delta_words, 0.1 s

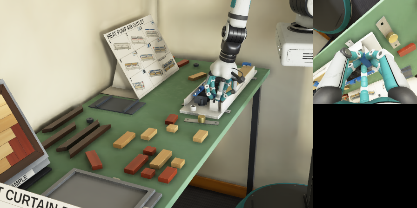R 213 615 1490, -19 98 10, -88 -22 42, 28, tips 0 -21 146, 16 -6 144, 15 17 147, -15 17 147, -17 -6 145. Base. Camera 688, -1 40 92, 100 3 0

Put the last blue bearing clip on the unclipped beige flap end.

R left 3 away 2 tipaway 0 close 15t500506497i497500498m489495496r510495495l501499499 B500500500
